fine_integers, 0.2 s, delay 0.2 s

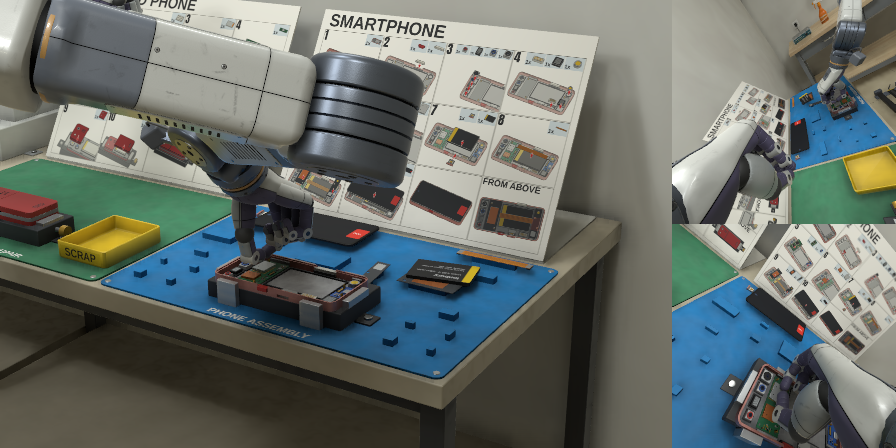R 491 -321 37, 0 0 -100, 97 -26 0, 0, tips 18 36 107, 19 52 108, 6 43 74, -10 40 66, -22 39 60. L 664 -38 227, -5 -20 -98, -3 98 -20, 0, tips 14 -39 123, 21 -48 125, 4 -49 124, -12 -51 122, -28 -53 110. Base. Camera -652 -806 561, 88 31 -36, 32 -95 -1
49081,-32087,3714,24875,19118,28,0,1755,3600,10685,1938,5209,10843,602,4338,7422,-1010,4028,6587,-2170,3898,5954,66435,-3783,22733,349,-30740,3105,0,1361,-3911,12326,2120,-4824,12489,420,-4900,12429,-1235,-5086,12176,-2788,-5252,10960,0,0,0

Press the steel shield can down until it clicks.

49096,-32090,2761,24874,19115,32,0,1755,4173,10649,1946,5145,10827,569,4388,7451,-1024,4050,6569,-2148,3899,5956,66429,-3784,22738,349,-30741,3105,0,1406,-4242,12234,2214,-5016,12485,424,-4874,12416,-1236,-5078,12177,-2779,-5248,10960,7,23,-2
